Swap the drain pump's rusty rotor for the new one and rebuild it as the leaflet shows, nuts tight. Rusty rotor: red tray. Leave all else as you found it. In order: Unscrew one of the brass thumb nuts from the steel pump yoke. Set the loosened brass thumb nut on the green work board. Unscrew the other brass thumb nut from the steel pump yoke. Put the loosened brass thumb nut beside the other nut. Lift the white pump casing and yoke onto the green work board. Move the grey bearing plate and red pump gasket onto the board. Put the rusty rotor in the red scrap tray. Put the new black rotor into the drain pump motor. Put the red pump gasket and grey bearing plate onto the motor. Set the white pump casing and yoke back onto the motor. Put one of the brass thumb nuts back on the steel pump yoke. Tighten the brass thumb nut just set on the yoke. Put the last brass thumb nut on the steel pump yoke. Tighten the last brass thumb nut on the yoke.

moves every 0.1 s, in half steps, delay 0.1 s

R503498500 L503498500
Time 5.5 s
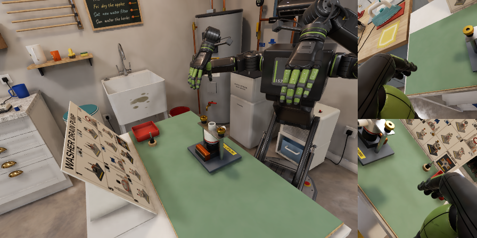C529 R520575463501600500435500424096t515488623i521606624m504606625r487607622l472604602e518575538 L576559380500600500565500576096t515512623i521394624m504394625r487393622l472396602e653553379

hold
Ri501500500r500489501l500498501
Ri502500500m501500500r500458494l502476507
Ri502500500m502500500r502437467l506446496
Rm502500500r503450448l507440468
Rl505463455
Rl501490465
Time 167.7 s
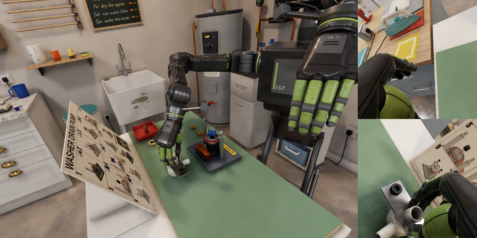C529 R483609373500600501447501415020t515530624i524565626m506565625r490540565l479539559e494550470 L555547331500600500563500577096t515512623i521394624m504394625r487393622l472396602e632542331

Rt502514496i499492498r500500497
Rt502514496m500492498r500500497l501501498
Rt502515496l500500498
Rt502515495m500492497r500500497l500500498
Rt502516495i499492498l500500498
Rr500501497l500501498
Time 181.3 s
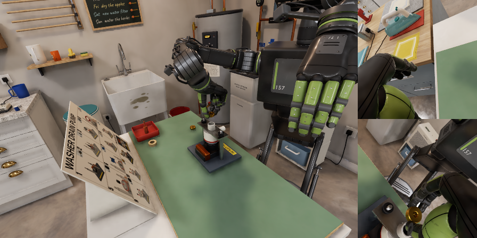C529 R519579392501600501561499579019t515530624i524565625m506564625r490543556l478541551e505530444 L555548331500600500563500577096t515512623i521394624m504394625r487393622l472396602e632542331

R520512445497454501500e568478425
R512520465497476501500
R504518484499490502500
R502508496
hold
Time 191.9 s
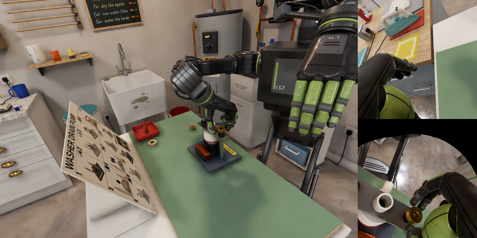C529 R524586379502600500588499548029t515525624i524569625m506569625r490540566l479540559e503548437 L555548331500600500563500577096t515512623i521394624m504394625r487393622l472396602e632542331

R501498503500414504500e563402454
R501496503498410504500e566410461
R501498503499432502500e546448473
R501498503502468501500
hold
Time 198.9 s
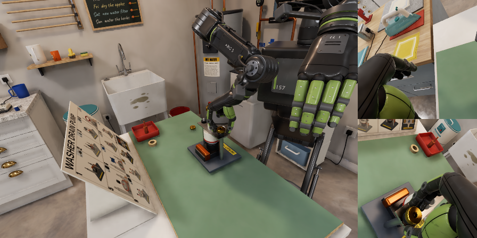C529 R524586379500600500407500537032t515522624i524569626m507569625r490542559l478541553e522510437 L556547331500600500563500577096t515512623i521394624m504394625r487393622l472396602e632542331

R501496503499380502500i500501500r500499505l500499504e455496585
R502496501497380501500i500499500r500499505
R503498504497380501500r500500504l500500502e441526602
R503496504497382501500
R501496503499392502500r500500502l500500502
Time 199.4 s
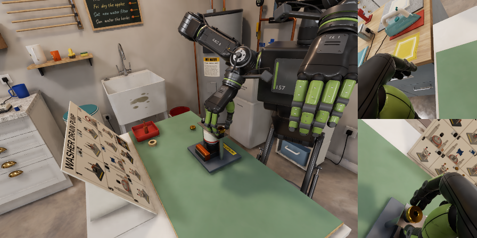C529 R524586379500600500419500442030t515524624i524570626m507570625r490540565l478540558e511512456 L556547331500600500563500577096t515512623i521394624m504394625r487393622l472396602e632542331

R499498502499402502500r500500501e459552576
R497496501497410501500
R497496501497418501500
R500496500497424501500l501499501
R500496500498424499500e474568506
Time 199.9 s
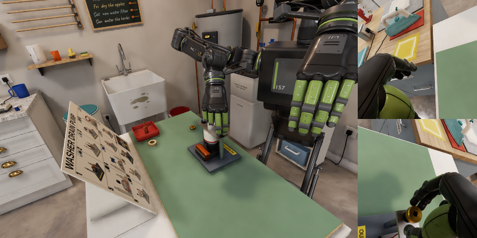C529 R524586379499600500492500400030t515524624i524570626m507570625r490540566l478540559e500525475 L555548331500600500563500577096t515512623i521394624m504394625r487393622l472396602e632542331

R498498499500420500500e471584491
R497500501499416502500
R499500502499410502500
R502500501501402503500
R503500499501394503500
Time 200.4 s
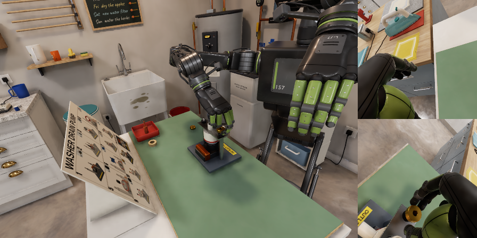C529 R523586379500600501565500424030t515524624i524570626m507570625r490540566l479539560e495542471 L555548331500600500563500577096t515512623i521394624m504394625r487393622l472396602e632542331

R503500499499388502500e513516405
R504500500499382502500
R504498500498378504500
R504500500500382504500e543498391
R504500502501398503500
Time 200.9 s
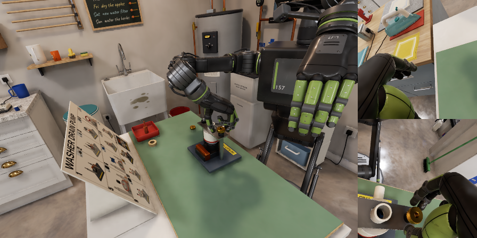C529 R523586379501600499598499521030t515524624i524570626m507570625r490540566l479539560e499547447 L555548331500600500563500577096t515512623i521394624m504394625r487393622l472396602e632542331

R504500502501410503500e543466432
R502500501500412504500e554424442
R501498503499410506500e564402448
R501498503500410504500e565416460
R501496503499436502500e544452474
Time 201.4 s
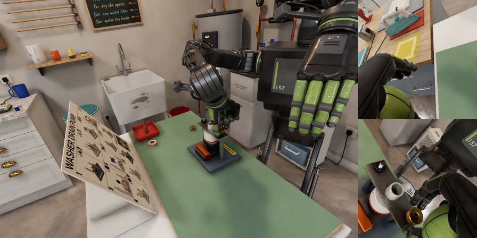C529 R524586379500600500549500587030t515524624i524570626m507570625r490540566l479539560e512534430 L556548331500600500563500577096t515512623i521394624m504394625r487393622l472396602e632542331

R501498503500472500500
hold
hold
hold
hold
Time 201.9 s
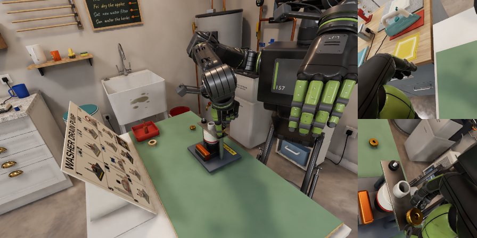C529 R523586379501600500530499595030t515524624i524570626m507570625r490540566l479539560e517527427 L555548331500600500563500577096t515512623i521394624m504394625r487393622l472396602e632542331

R502498501499502502500t500505500i500494500m500495500
R502498501499504502500
R501498503500506500500t500505500i500494500m500494500
R501498503500506500500t500500499i500494500m500494500
R501498503500508500500t500499500i500494500m500494500
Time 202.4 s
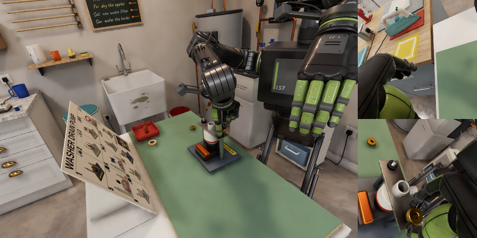C529 R524586379500600500533500594021t515527625i524563626m507564626r490540566l479539560e517528427 L556548331500600500563500577096t515512623i521394624m504394625r487393622l472396602e632542331

R501498503500512500500t500502499i500499499m500498499
R502498501500528500500t501509499i499498499m499497498r500500499l500500499
R500498500498550499500t502515497i499496498m499495497r500500497l500500497e487502511
R500498500498582499500t502516496i499494498m499493497l501500497
R501496503499608497500i499493498m500492497r500500497e449522557
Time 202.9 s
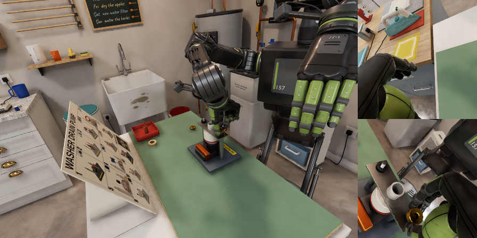C529 R524586379500600500559500581018t515529624i524562626m506564626r490540564l479539558e515528429 L555548331500600500563500577096t515512623i521394624m504394625r487393622l472396602e632542331

R501496503499618497500t501513496i499492497m500491496r500500497l501501497e435538579
R501496503499622497500e434544594
R499494502499620497500r500500497l500500498e444538604
R499494502499622497500r500500497l500500498
R499494502498622499500e479486607
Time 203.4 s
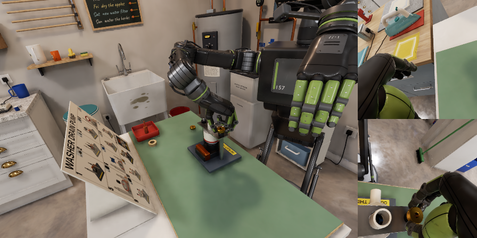C529 R524586379500600501599500485018t515530624i524562625m507564626r490540560l479539554e500536450 L555548331500600500563500577096t515512623i521394624m504394625r487393622l472396602e632542331

R499492502498618499500
R499492502498606499500t501512497m499490496r500501498l500501498e508456577
R499492502496592498500e519446553
R502492501498584499500e528434536
R502492501498576499500r499501499l500501499e539424516
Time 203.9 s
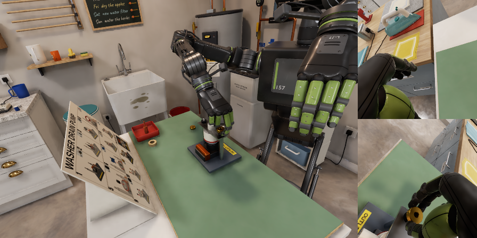C529 R524587379501600501535501406018t515530624i524562625m506564626r491541557l479541551e501524474 L556548331500600500563500577096t515512623i521394624m504394625r487393622l472396602e632542331

R502494501500572500500
R504494502500570500500
R503494504500568500500i498492498r500502499
R503496504502566501500e553440469
R503496504502568501500e521478468
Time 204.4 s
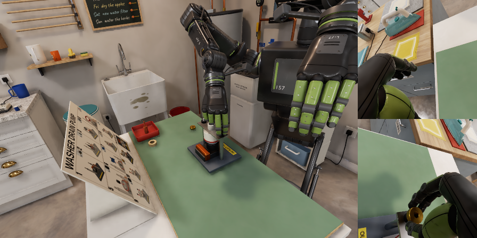C529 R524586379501600500478500402018t515530624i524562625m506564626r490542556l478541551e514505472 L555548331500600500563500577096t515512623i521394624m504394625r487393622l472396602e632542331

R502498505503574499500e501504464
R502498505503592499500e492520443
R500498504503610499500e487532418
R500498504503620499500e510520401
R502500505503624499500
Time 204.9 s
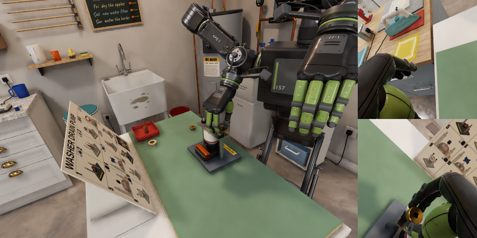C529 R523586378501600500413501451018t516530624i524562626m506564626r490543556l478541551e515506459 L555547331500600500563500577096t515512623i521394624m504394625r487393622l472396602e632542331

R502500505503624499500
R502500505503620499500e535520410
R502500505503620499500
R502500505502620496500
R502500505502622496500
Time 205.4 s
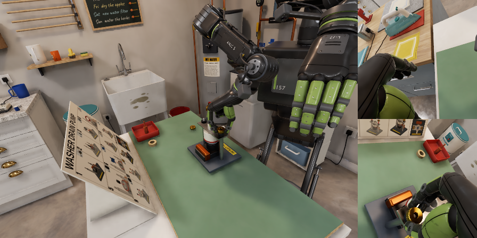C529 R523586379499600500418500557018t516529624i524562625m506563625r490543556l478541551e525509435 L556548331500600500563500577096t515512623i521394624m504394625r487393622l472396602e632542331

R502500505501610498500t499513496m500492497
R502500505501566498500
hold
hold
hold
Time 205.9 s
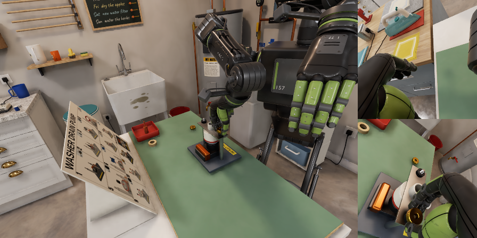C529 R523586379500600500468500595018t515528625i524560625m506562625r490543556l478541551e526516426 L555548331500600500563500577096t515512623i521394624m504394625r487393622l472396602e632542331

hold
hold
hold
R501498503500500500500
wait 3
R501498503500500500500
hold
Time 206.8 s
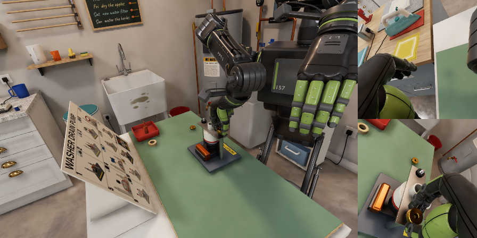C529 R523586379499600501469499595018t515528624i524560625m506563625r490543556l478541551e526516426 L556548331500600500563500577096t515512623i521394624m504394625r487393622l472396602e632542331

hold
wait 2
R503498504498494499500t500507498i500497499m500496498
R504500505498484499500t501500500i500500501m500499500
R503500504498464499500t500498500i500502500m500502500
R503498504498440499500t499496500i499504500m500505500
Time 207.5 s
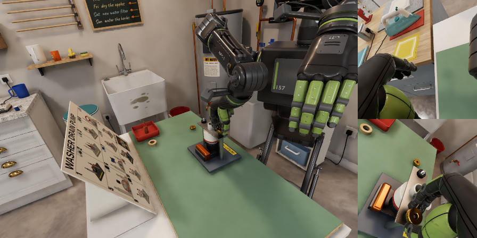C529 R523586379499600501462499593020t516527625i524561626m506563625r490543556l478541551e526516426 L555548331500600500563500577096t515512623i521394624m504394625r487393622l472396602e632542331

R504498502498412499500t498496500i500508499m500507500r500499502l500499501
R502498501498390499500i500508500m500505500r500497503l500498505e484474546
R499498502497380501500t500500499i500504500r500498506l500499504
R501498503499378502500t500501500r500499504
R501496503499378502500l501499504e453494584
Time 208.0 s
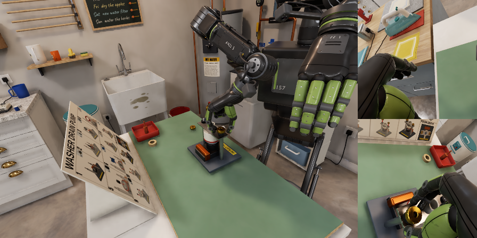C529 R524586379500600500404500527031t515523624i524570625m506570625r490540560l478540555e522510437 L556548331500600500563500577096t515512623i521394624m504394625r487393622l472396602e632542331

R501496503497380501500t500501500r500500502l501499504
R501496503497380501500r500500502l501499504e441526602
R501498503497382501500r500500502
R501496503497392501500r500500502e448550592
R501496503497402501500r500500502
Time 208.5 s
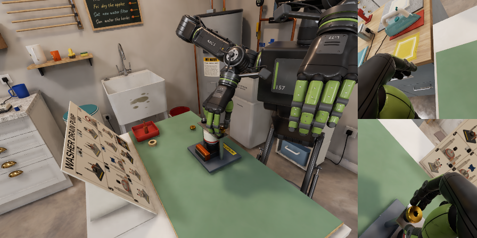C529 R524586379500600501433501426030t515524624i523570625m506570625r490540564l479539559e508514462 L555548331500600500563500577096t515512623i521394624m504394625r487393622l472396602e632542331

R500496500497410501500r500500502
R498498499497416501500e475548543
R498496499497422501500
R500496500497424501500e471574507
R500498500500420500500e466594491
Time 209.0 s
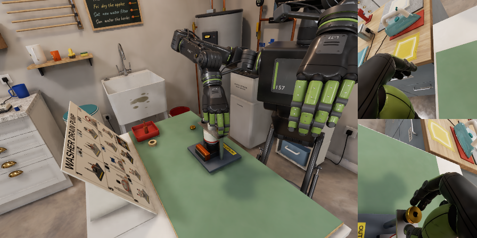C529 R524586379499600500506500400030t515524624i523570625m506570625r490540566l479539560e500527476 L555548331500600500563500577096t515512623i521394624m504394625r487393622l472396602e632542331

R496500503500416500500e473596474
R497500501499410502500e484576457
R502500501499402502500
R504498500499394502500
R504500500501388503500
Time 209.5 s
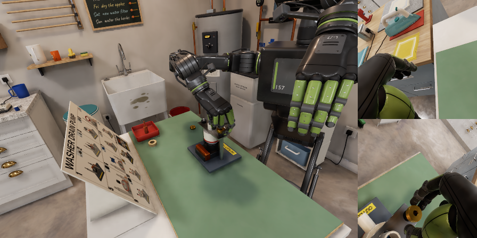C529 R523586379500600500579500438030t515524624i523570625m506570625r490540566l479539560e494547467 L555548331500600500563500577096t515512623i521394624m504394625r487393622l472396602e632542331

R503500499500382504500e526504389
R503500499498380504500
R504498500499382502500
R504500500501398503500e543486412
R504500500502412505500e544446435
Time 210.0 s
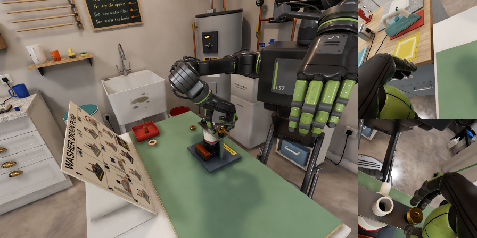C529 R524586379502600499592499540030t515524624i523570625m506570625r490540566l479539560e501550441 L555548331500600500563500577096t515512623i521394624m504394625r487393622l472396602e632542331

R504498502499416506500e550410450
R501498503500410504500e564396457
R501498503498408504500e566412458
R501496503499432502500e546448470
R499498502502470501500
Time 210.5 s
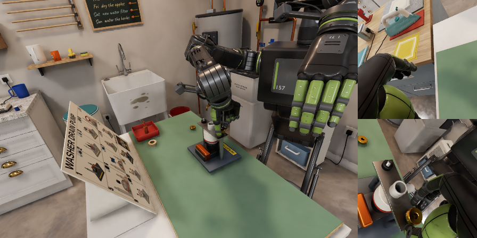C529 R524586379500600500532500595030t515524624i523570625m506570625r490540566l479539560e517528427 L556547331500600500563500577096t515512623i521394624m504394625r487393622l472396602e632542331

hold
R499500502500500500500
hold
R503498504
Rt500502500i500498500m500497500
